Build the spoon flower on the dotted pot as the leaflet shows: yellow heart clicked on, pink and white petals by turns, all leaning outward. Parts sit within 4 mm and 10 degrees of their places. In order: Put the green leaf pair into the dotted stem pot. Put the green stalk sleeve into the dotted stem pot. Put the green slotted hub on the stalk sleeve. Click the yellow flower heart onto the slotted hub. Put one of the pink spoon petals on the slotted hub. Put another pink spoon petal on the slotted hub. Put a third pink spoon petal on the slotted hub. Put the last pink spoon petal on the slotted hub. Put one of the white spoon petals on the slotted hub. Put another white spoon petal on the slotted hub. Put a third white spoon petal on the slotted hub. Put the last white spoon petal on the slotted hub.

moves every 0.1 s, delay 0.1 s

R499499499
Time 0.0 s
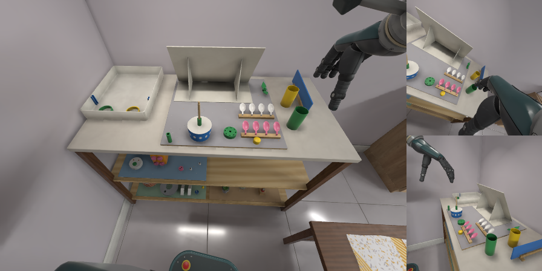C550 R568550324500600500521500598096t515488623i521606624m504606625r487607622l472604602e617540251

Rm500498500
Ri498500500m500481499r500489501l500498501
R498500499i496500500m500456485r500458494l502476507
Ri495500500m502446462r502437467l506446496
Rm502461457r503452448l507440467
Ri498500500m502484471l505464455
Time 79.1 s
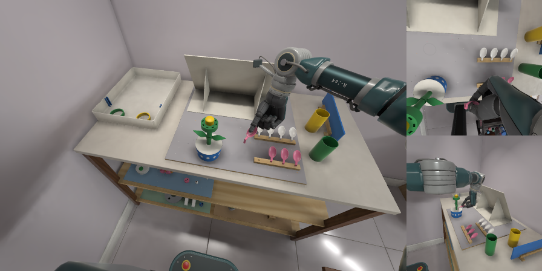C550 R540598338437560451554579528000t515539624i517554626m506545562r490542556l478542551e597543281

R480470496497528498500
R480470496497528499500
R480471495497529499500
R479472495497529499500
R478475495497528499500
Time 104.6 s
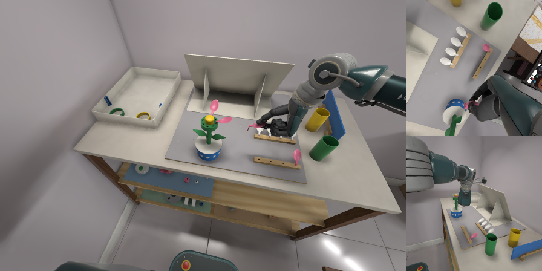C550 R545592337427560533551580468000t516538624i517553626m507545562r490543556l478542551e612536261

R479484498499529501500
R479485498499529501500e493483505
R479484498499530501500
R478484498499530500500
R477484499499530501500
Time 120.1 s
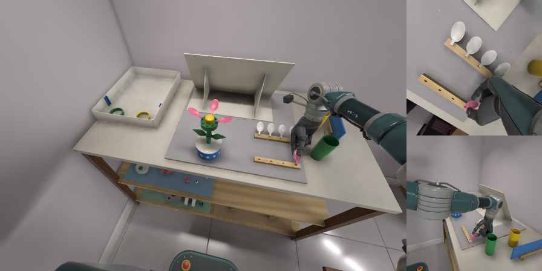C550 R588628331483559421512581557010t515529624i516564626m506544574r490541566l479540559e602560276

R499499499
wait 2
Rt500505500i500494500
hold
Ri500494500
Rt500504500i501494500
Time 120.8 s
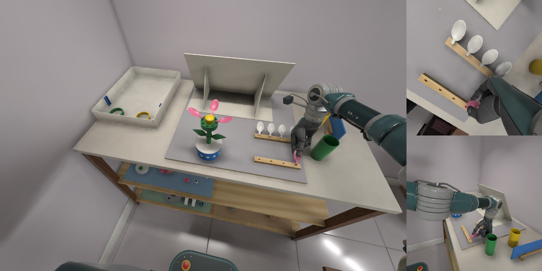C550 R588628331483558421512581557002t515534624i516558626m506544574r490541566l479540559e602560276

Rt500504500i501494500
Rt500504500i501494499
Rt500504500
Rt501504498i501495498
Rt501508497i501491497m500500498r500500498l500500498
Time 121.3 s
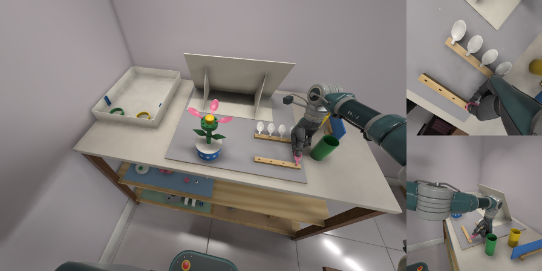C550 R588628331483558421512581557000t515537625i516554626m506544574r490541566l479540559e602560276

Rt501511496i502487496m500500497r500500497
Rm500500497r500500497l500500497
Rt501512496m500500497r500500497
Rm500500497r500500497l501501498
Rm500500497r500500497l501501498
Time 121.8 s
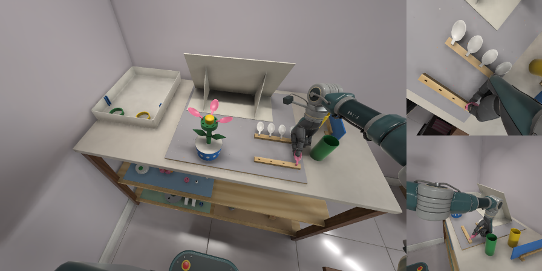C550 R588628331483558421512581557000t515537624i517552626m506544569r490541561l479540556e602560276

hold
R499498499m500500497r500501497l500500498
R499489499
R498479499500501500500m500500497r500501497l500500498
R492471500500508500500
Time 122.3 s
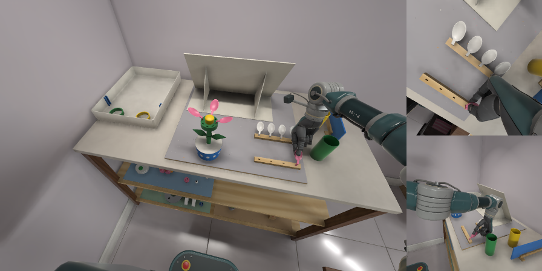C551 R588625331483558421512581557000t515537624i517552626m506544566r490541558l479541553e602559275

R486470501500516500500t502512496m500501498r499501498l500501499
R480472501501524501500
R476477501501528501500
R474478501501530501500
R472479501501530501500
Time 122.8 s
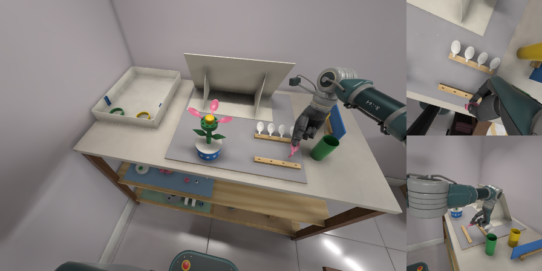C550 R579613332457559432530581551000t515537624i517552626m506545563r490542556l478541551e606554272

R472478501501530502500e510491486
R473479500501530502500
R473478500501531501500
R472479499501531501500
R471478500501531500500
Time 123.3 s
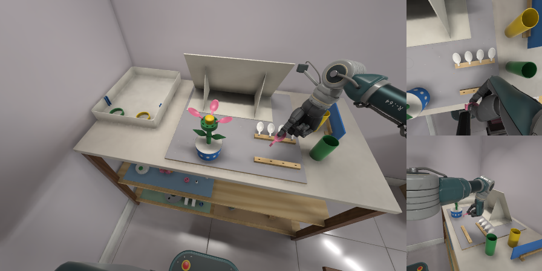C550 R564602335428560465551580531000t515537624i517552626m506545563r490542556l478541551e611551265

R471479500501530500500
R471479500501530500500
R470479499501530501500
R470479499501531500500
R469479499501531500500
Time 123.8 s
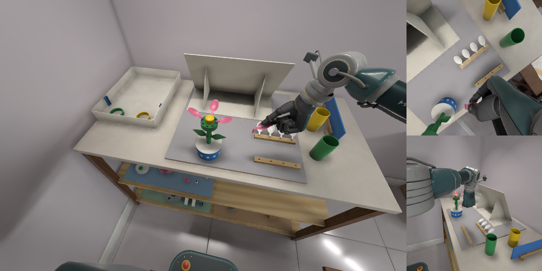C550 R548591337421560512560580501000t515537624i517552626m506545563r490542556l478541551e613546260

R469479500502530499500
R468480500501530499500e491482513
R468479500501530499500
R468480500501531499500
R468480500501531499500
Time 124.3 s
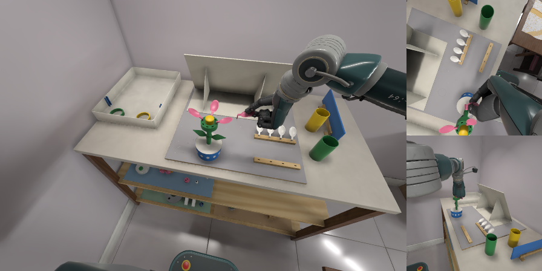C550 R534581339439560551554579472000t515537624i517552626m506545563r490542556l478541551e608537268

R467479500501531499500
R467479501501530499500
R467480501501530499500
R467482500501531499500t503512496i501490496m500500499r500501500l500500499
R466486497500531498500
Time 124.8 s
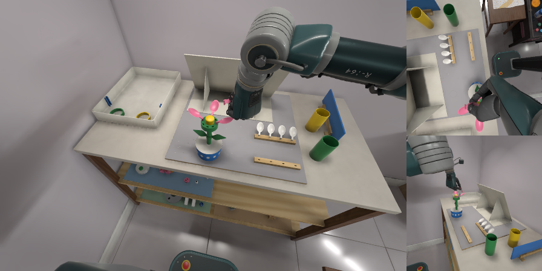C550 R519571341474560576534579450000t515537624i516552626m506545563r490542556l478542551e591526283

R466492492500531498500e452477524
R467498487500530498500
R468506480501530498500
R468515474500530498500
R471521473500528499500
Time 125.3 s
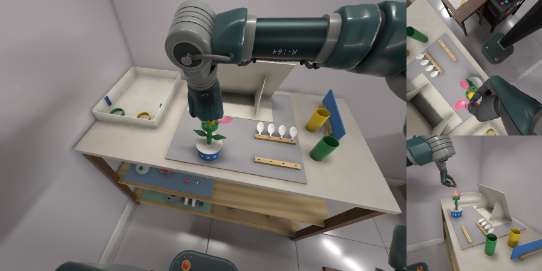C550 R505572334518560578507579439000t515537624i516552626m506545562r490543556l478541550e567517294

R475524475500524499500
R485525483500515500500
R492522491500507500500
R499514497
hold
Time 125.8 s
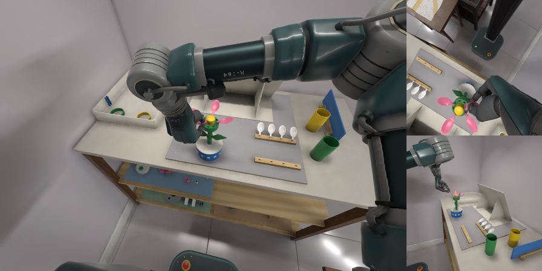C550 R498582327537559572493579438000t515537624i516552626m506545562r490543556l478541550e556520298

hold
R499500499
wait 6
R499500500
hold
hold
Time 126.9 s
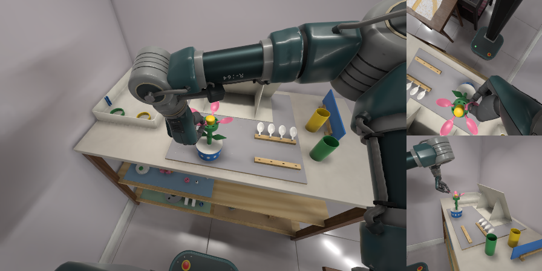C550 R499583327536559572493579438000t515537624i516552626m506545562r490543556l478541550e557521298

hold
R501502501500504502500
R503503503499508504500
R503504503499507504500
R500503501
R499502500
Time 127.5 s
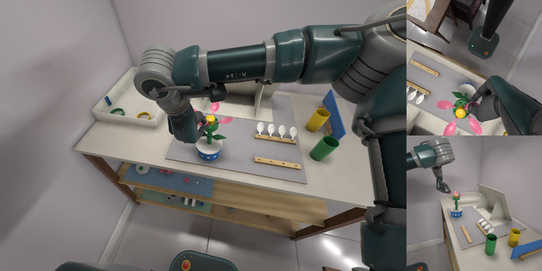C551 R500584328539562568485577439000t515537624i516552626m506545562r490543556l478541550e558522298

hold
R499501500
hold
R499500499501500502500
R500500499502500504500
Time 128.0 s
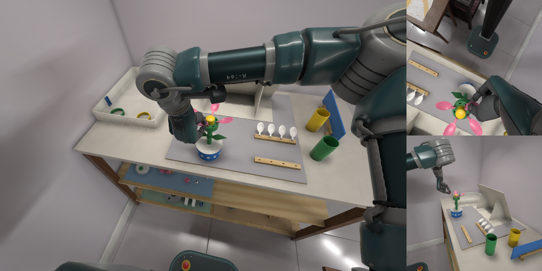C550 R500585328539562568485578439000t515537624i516552626m506545562r490543556l478541550e559523298

R502501498502500506500
R503502498503500508500
R503502498503500509500
R503502499503500508500
R501502499
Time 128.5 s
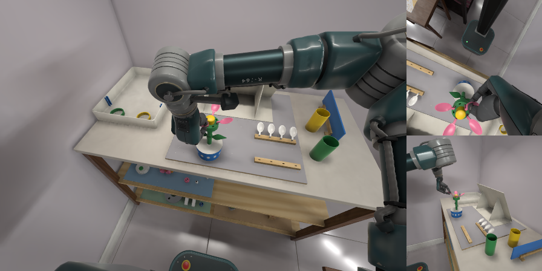C550 R500585328532562571476578442000t516537624i516552626m506545562r490543556l478541550e565524297

hold
hold
hold
hold
R500502498502498498500
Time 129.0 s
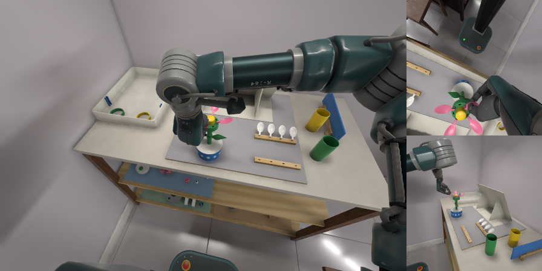C550 R501586328530563572474578443000t516537624i516552626m506545562r490543556l478541550e567525296

R500504498503497497500
R499505497504497497500
R499504498503499498500
R499503498
hold
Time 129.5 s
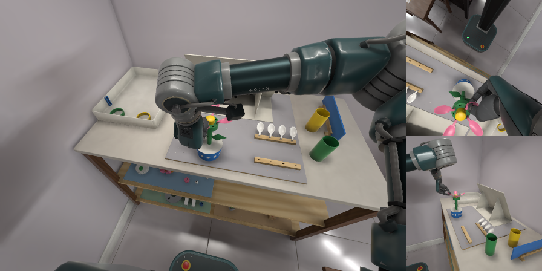C550 R501587327530558576478581446000t516537624i516552626m506545562r490543556l478541550e566524297

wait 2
Rt501506498i501494498
Rt500499500i500499500
Ri500501500
Rt500499500i500501500
Rt501498500i500502500
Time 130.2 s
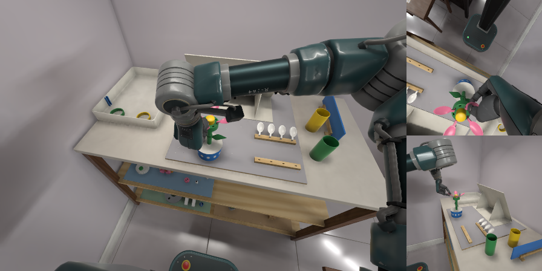C550 R501588327530558576478581446000t515535624i516553626m506545562r490543556l478541550e566525297

Rt500498500i499505500
Rt500493499i498516499m500499504r500498503l500499503
Rt500492500i498520499m500499506r500497504
Rt500496500i499510498r500498507l501498506
Rt500501500i500501500l501499503
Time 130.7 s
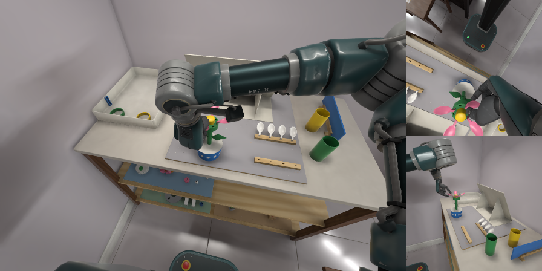C550 R501588327530558576478581446013t515527624i515567625m506544567r490541559l478540553e566525297

Rm500498504r500500504
Rl500500502
R497497496i500498500m500499503r500500502l500500503
R495491490m500501502l500500502
R494482484500499500500r500500501l501500502
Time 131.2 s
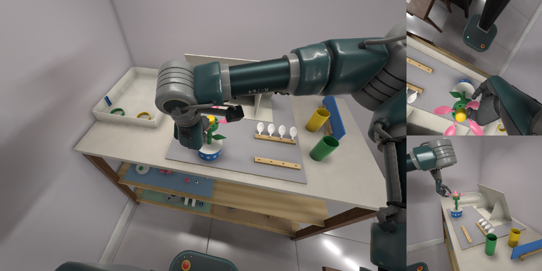C550 R501587327530558575478581446009t515529624i515565625m506542572r490540565l478539558e566524296

R495472481500496500500m500501502
R501471486499490500500
R509478495498482500500e524493488
R516487504498476500500m500501501e534502486
R519490508497473500500e537508485
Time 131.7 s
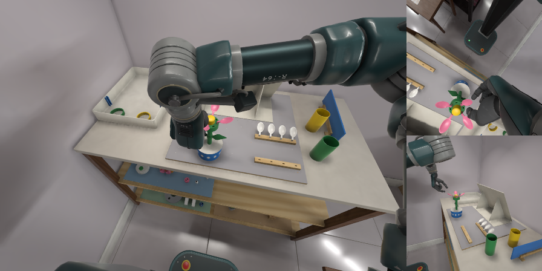C550 R501576321516560579488580441010t515529624i515564625m506543574r490540566l479539560e574519292

R518491508497473500500e536512485
R517491508497473500500e532512485
R515492507498474500500e529511485
R514492507498476499500
R512493506498481499500
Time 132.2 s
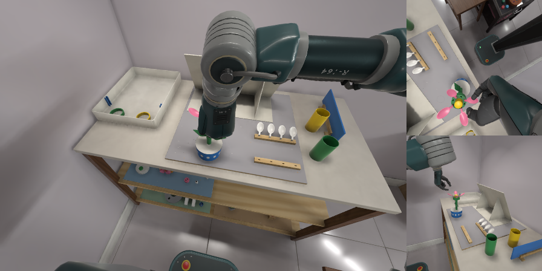C550 R508572325482563576513578438010t515529624i515564625m507544574r490540566l479539560e587524285

R508495505499486499500
R504497503499491499500
hold
hold
hold
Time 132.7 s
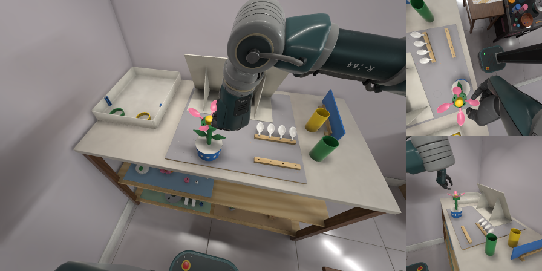C550 R512570327467565568528576441010t515529624i515564625m507544574r490540566l479539560e592526282

hold
B501500500
R499500499 B507499500
B518496500
B531493500
B541491500
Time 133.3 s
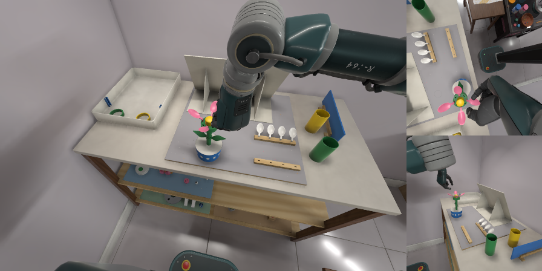C550 R512570328467565569528576441010t515529624i515564625m507544574r490540566l479539560e594527285

B546491500
B544491500
B536493501
B524495501
hold
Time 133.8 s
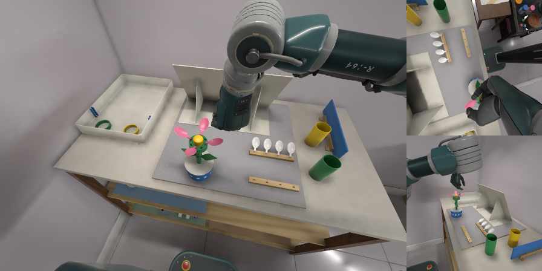C551 R512570327467565568528576441010t515529624i515564625m507544574r490540566l479539560e592526282

hold
hold
hold
hold
hold
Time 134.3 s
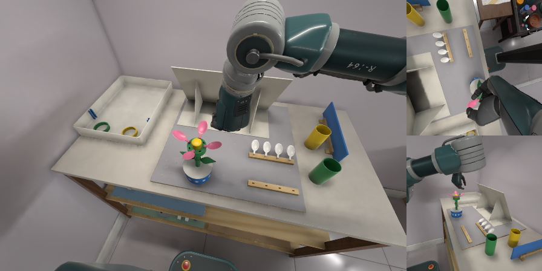C550 R512570327467565569528576441010t515529624i515564625m507544574r490540566l479539560e592526283

hold
hold
hold
R502503501500495500500
R506507503499490499500
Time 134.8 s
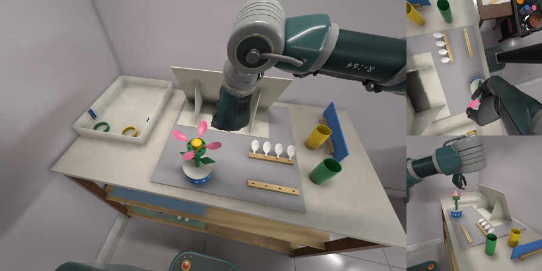C550 R512570327467565568528576441010t515529624i515564625m507544574r490540566l479539560e593527282

R511511506498483499500
R513513508498478499500
R515516510498474498500
R517518510499472498500
R517518510499471497500
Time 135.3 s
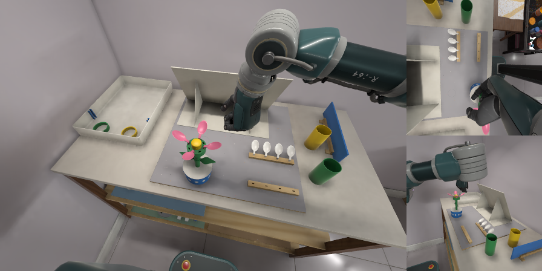C550 R517576330450568554546574450010t515529624i515564625m507544574r490540566l479539560e598533279

R517518511499471497500
R516518512499471497500
R515519511499471497500
R515518511499471497500e501508500
R515518511500471497500
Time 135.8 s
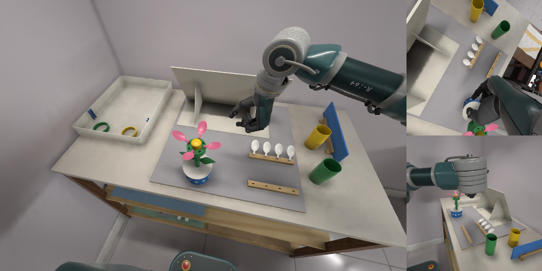C550 R526587334433572518569570481010t515529624i515564625m507544574r490540566l479539560e601542277

R515518512501470497500
R515519511501470497500
R514519511501471496500
R514518510501471496500
R513518510502471497500
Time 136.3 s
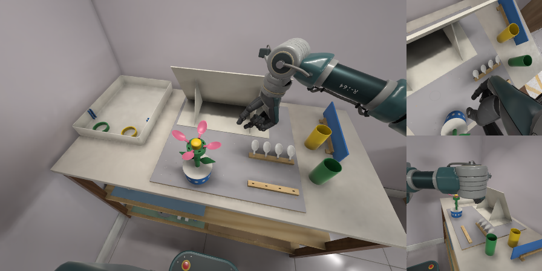C550 R534595339435575487573566514010t515529624i515564625m507544574r490540566l479539560e600545278

R513518510502471497500
R513518510502471497500
R513518510503471497500
R513519510503471498500
R513519509503471498500
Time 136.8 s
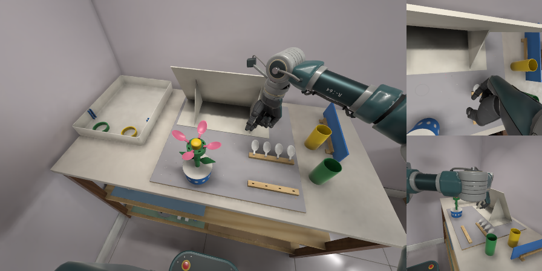C551 R542605343453578460560562551010t515529624i515564625m507544574r490540566l479539560e598549281

R513519509503471498500
R512518509504471499500
R511519508503473499500
R510521506503476499500e497506502
R506521504502484499500
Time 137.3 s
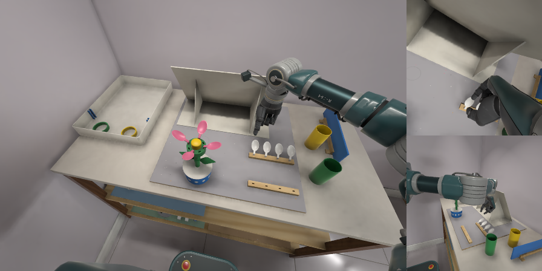C551 R551616348481581445526558577010t515529624i515564625m507544574r490540566l479539560e595554283

R503520501502492500500
R500513499501498500500
R499505499
hold
hold
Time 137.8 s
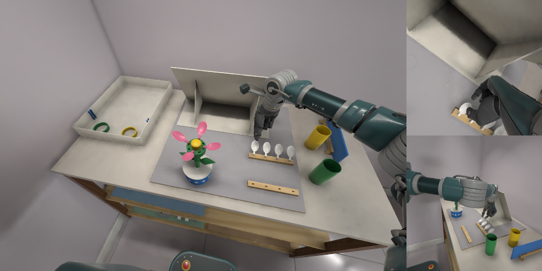C551 R553623348488583445517557581010t515529624i515564625m507544574r490540566l479539560e595557283

hold
R498506494
R496512489500500499500
R496515487
R496511490
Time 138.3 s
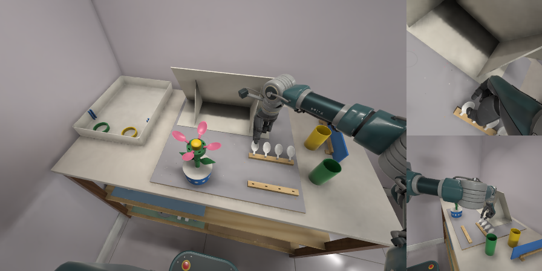C551 R552627345488583445518556581010t515529624i515564625m507544574r490540566l479539560e596559282

R498507494
hold
hold
hold
Rt500504500i500495500
hold
